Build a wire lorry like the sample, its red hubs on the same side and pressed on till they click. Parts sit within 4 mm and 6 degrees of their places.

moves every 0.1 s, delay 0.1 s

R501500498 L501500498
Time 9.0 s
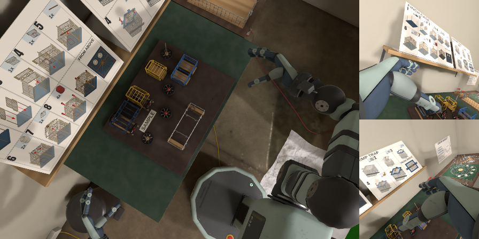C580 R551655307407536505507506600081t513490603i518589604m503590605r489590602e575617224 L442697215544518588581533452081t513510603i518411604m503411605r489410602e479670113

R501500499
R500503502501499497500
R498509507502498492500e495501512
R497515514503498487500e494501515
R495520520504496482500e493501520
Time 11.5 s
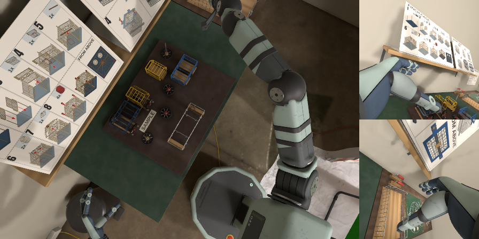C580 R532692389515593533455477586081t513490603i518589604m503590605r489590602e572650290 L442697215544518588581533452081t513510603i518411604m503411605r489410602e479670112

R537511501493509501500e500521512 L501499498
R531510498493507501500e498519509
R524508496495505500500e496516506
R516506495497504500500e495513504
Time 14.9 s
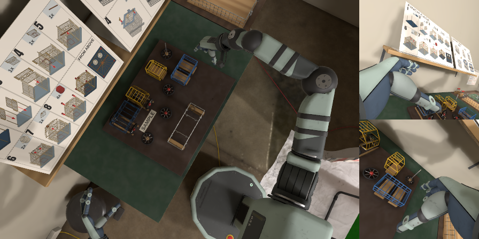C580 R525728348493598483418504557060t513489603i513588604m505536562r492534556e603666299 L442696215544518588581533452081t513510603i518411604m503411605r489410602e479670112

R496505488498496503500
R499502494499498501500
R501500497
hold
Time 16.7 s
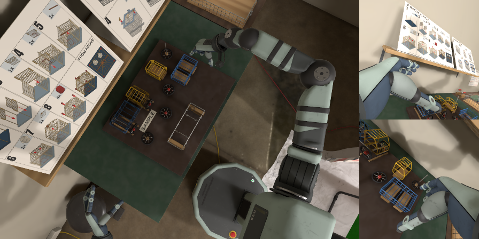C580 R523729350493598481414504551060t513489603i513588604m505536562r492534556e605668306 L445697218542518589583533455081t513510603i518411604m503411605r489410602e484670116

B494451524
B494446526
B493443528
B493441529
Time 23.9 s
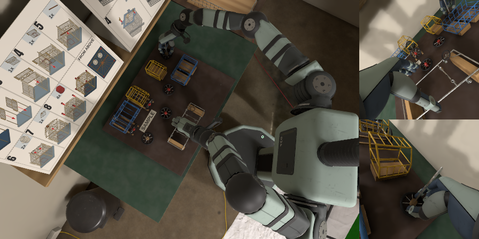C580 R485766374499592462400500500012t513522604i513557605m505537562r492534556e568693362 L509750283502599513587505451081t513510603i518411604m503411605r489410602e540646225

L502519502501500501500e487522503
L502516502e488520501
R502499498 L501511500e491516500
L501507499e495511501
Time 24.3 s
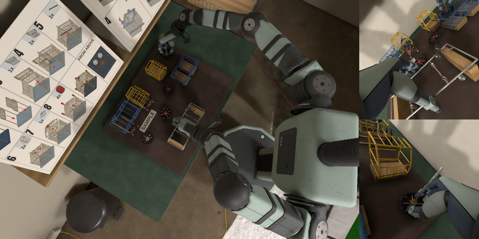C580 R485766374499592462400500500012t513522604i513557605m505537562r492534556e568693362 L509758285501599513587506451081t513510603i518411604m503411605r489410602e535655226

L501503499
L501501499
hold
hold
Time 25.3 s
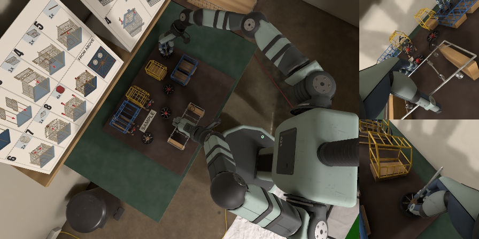C580 R485767374499592462400500500005t513527605i513552605m505537562r492534556e568693362 L509760285501599513587506451081t513511603i518411604m503411605r489410602e534657226

Rt500502499i500498499
Rt500506498i500494498m500500499r500500499
Rt501508497i501492497m500500497r500500497
R502497498
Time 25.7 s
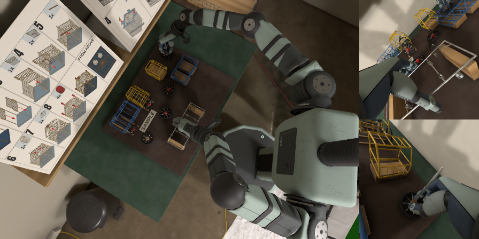C580 R485767374499592462400500500003t513528604i513551605m505537562r492534555e568693362 L509760285501599513587506451081t513511603i518411604m503411605r489410602e534657226

R502494498t500508498m500500497
R502489498i501492498m500500497r500500498
R503484497r500500498
R506476494t501508498m500500497r500500498
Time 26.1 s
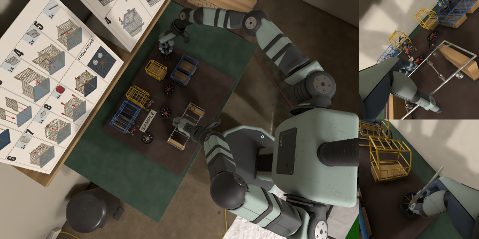C580 R485763374499592462400499500003t512528604i513550605m506537558r492534552e570689363 L509760285501599513587506451081t513511603i518411604m503411605r489410602e534657226

R511471489
R517469482m500500497r500500498
R522469476
R526473472e533482512
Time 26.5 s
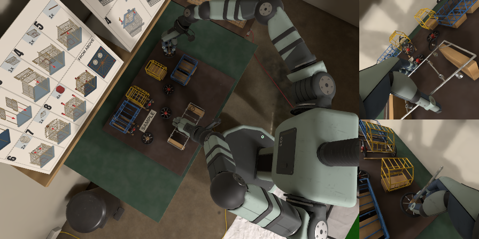C580 R492750367499592462400499501003t513528604i513550606m506537555r492534549e580676368 L509760285501599513587506451081t513511603i518411604m503411605r489410602e534657226

R529478469m500501498r500501498
R531484467
R532489466
R533496466
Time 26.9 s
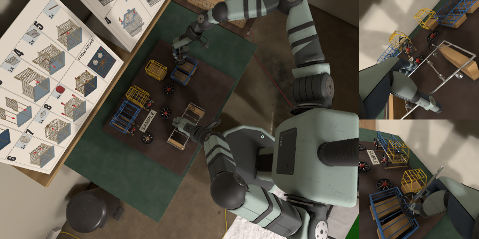C580 R503743355499592462400499501003t513528604i513550606m506538553r492535548e593673372 L509760285501599513587506451081t513511603i518411604m503411605r489410602e534657226

R533502465r500501499
R532507466
R531513467
R529519469500499500500
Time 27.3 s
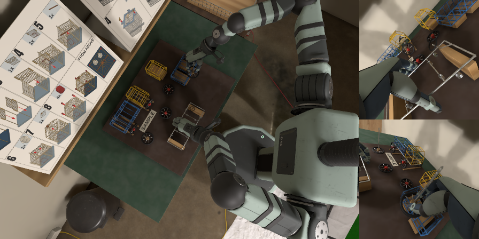C580 R519747339499592462400499501003t513528604i513550606m506538553r492536547e608681376 L509760285501599513587506451081t513511603i518411604m503411605r489410602e534657226

R527523471
R524525475 L501500499
R520525479
R514519485
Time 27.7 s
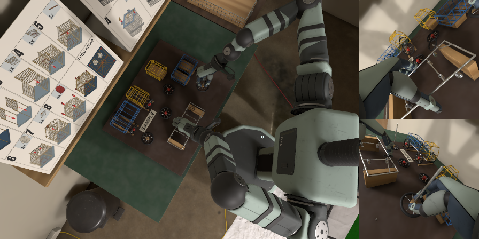C580 R528756329499592462400499500003t513528604i513550606m506538553r492536547e612686376 L509760285501599513587506451081t513511603i518411604m503411605r489410602e534657226

R510512491
R505505495
R502501498
hold
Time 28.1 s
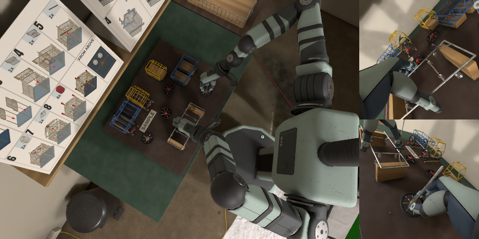C580 R531761326499592462400499500003t513528604i513550606m506538553r492536547e612687376 L509760285501599513587506451081t513511603i518411604m503411605r489410602e534657226

hold
hold
hold
R500500500
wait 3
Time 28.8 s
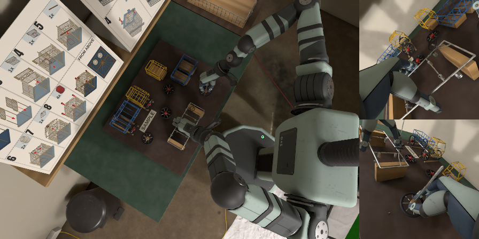C580 R531762326499592462400499500003t513528604i513550606m506538553r492536547e611687376 L509760285501599513587506451081t513511603i518411604m503411605r489410602e534657226

R502501499
R502504499
R502507499500501500500
R501508499
R501508499
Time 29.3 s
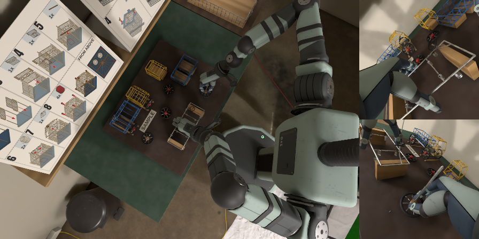C580 R531764326499592462400499501003t513528604i513550606m506538553r492536547e610686376 L509760285501599513587506451081t513511603i518411604m503411605r489410602e534657226

R502506499
R502504499
R501502499499501501500
hold
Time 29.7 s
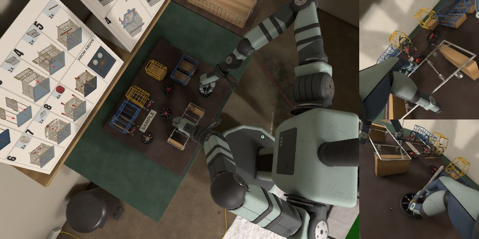C580 R531767326499592461400499501003t513528604i513550606m506538553r492536547e608686376 L509760285501599513587506451081t513511603i518411604m503411605r489410602e534657226

R501499499500500500500
hold
hold
Rt501504499i501496499 Lt500497501i500503501m500503500r500504500
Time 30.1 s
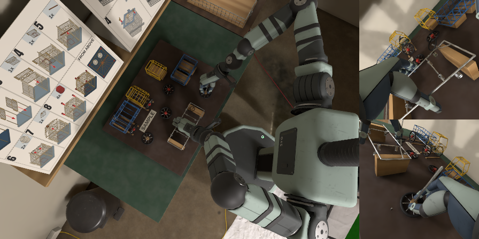C580 R531767326499592461400499501003t513528604i513550606m506538553r492536547e608686376 L509760285501599513587506451081t513511603i518411604m503411605r489410602e534657226

Rt500501500i500501500 Lt500495501i500505501m500505500r500505500
Rt500499500 Lm500505500r500505500
Lt500496501i500505500m500505500r500505500
Rt500499500i500501500 Lt500494500i500505500m500505500r500505500
Rt500499500 Li500505500m500505500r500505500
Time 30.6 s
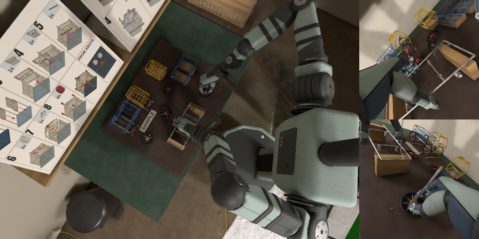C580 R531767326499592461400499501005t513527605i513552606m506538553r492536547e608686376 L509760285501599513587506451077t513506604i518417605m503416605r490416602e534657226

Rt500495500i499505500m500500501 Lt500501500i500499500m500505500r500505500
Rt500495500m500500502r500499504 Lt500503500m500505500r500505500
Rm500499506 Lt500502500m500505500r500505500
Rm500499504r500499504 Lm500505500r500505500
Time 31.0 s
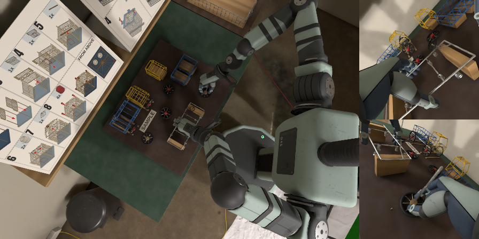C580 R531767326499592461400499501011t513523605i512556606m506538553r492536547e608686376 L509760285501599513587506451073t513505604i518417605m503422605r490422602e534657226

Rm500499506r500499505 Li500501500m500505500r500505500
Lm500505500r499500500
Rm500500504r500499504 Lm500505500r500499500
Lm500505500
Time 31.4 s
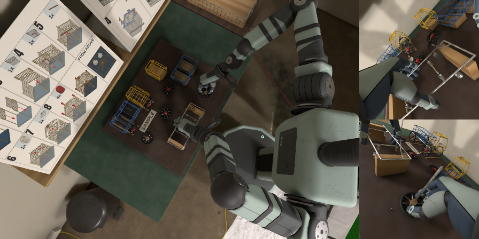C580 R531767326499592461400499501012t513522605i512557606m506536560r492534554e608686376 L509760285501599513587506451070t513506604i518418605m504428605r489427602e534657226

Lt500498500i500501500m499500500
Lt500491502i500505501m500501500r500501500
Lt500483502i500508501m500502499r500502500
Lt500481502i500510501m501505499r500503500
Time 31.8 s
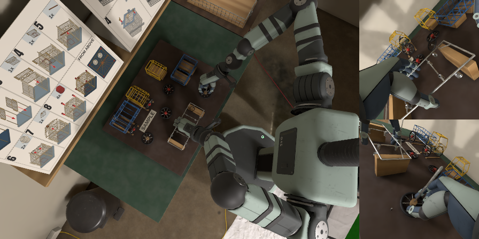C580 R531767326499592461400499501013t513522605i512557606m506536562r492533556e608686376 L509760285501599513587506451066t513503605i518420605m503430605r489426602e534657226

L501498499m500506499
L501497499t500484501i500510501m500507500r500503500
R501498500 L501494499500499499500r500504500
R501497501 L501488499
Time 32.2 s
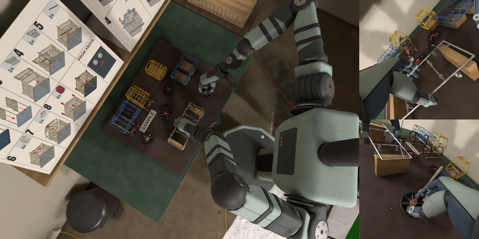C580 R531767326499592461400499501013t513522605i512557606m506536562r492533556e608686376 L509759285501599513587506451061t513500605i518422606m503431605r489427602e534657225

R501492502 L503483501502497497500
R502487504 L506481504504493493500
R500480507501499500500 L509483508505489488500
R497473512501498500500 L513486512508485483500
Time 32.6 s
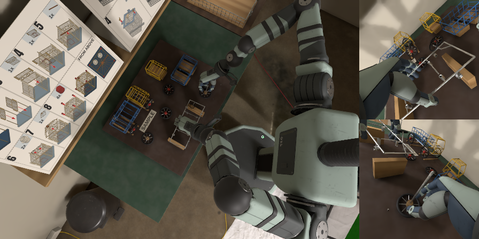C580 R531763328499592461400499501013t513522605i512557606m506536562r492533556e612688376 L511752287508598518591500458061t513500605i518422606m503431605r489428602e535653223

R492468517502496501500 L515488514510482480500
R487466520503493501500 L515489513510480478500
R481466520504490501500 L516490514510480478500t498485501r500503500
R476468519505488501500 L517491514510481478500
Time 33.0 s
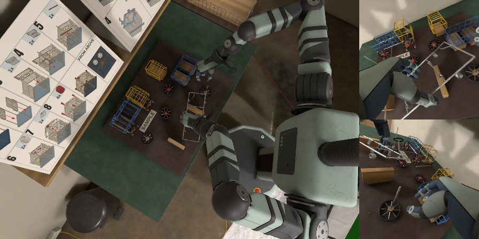C580 R526749336500593464400498493013t513522605i512557606m506536562r492533556e616689376 L518747294530588537595475483061t513500605i518422606m503431605r489428602e534653220

R473473516505486502500 L517490514510481478500
R470478511506485503500 L517490514510480479500
R470484505507484502500 L518491514510480479500
R470490499507484502500 L519491514510481478500
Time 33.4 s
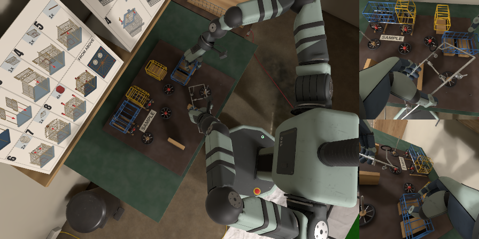C580 R513738343504596473404496471013t513522605i512557606m506536562r492533556e603674374 L525742302542568560584445504061t513500605i518422606m503431605r489428602e530657217

R470498494506484503500 L519491514511481478500
R471505489506484503500 L519491514511480479500
R473511483506484503500e458501483 L519490515510480478500
R475518478506485503500 L520490515510481478500
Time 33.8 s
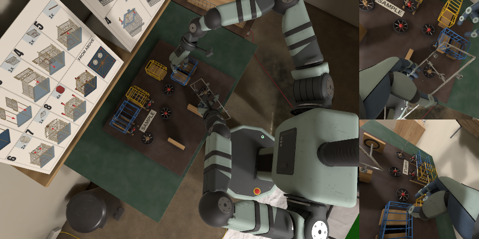C580 R500738340507599484415497447013t513522605i512557606m506536562r492533556e585666367 L533738309539543582557419515061t512500605i518422606m503431605r489428602e527663214

R479524475505487502500 L520491515510481478500
R483525474504489502500 L520490515510480479500
R488521478503492502500 L520490514510481480500
R493514485502495502500 L519491513509483481500
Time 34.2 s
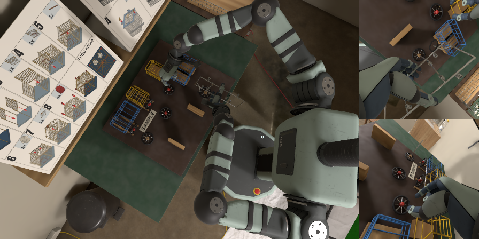C580 R490749330506600492427499432013t513522605i512557606m506536562r492533556e569669359 L541733317522518596523404513061t512500605i518422606m503431605r489428602e524671214

R497507491501498501500 L516493511507486484500
R500502496 L511495507505491490500
L507497503503495495500
hold
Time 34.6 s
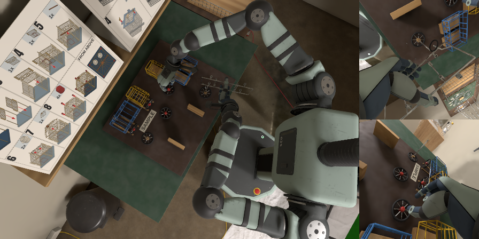C580 R489752327505600494429500430013t513522605i512557606m506536562r492533556e565671356 L546730322507506600501400506061t512500605i518422606m503431605r489428602e523678216

hold
L500499498500500500500
hold
Rt500499500i500501500m499500501 L501499499
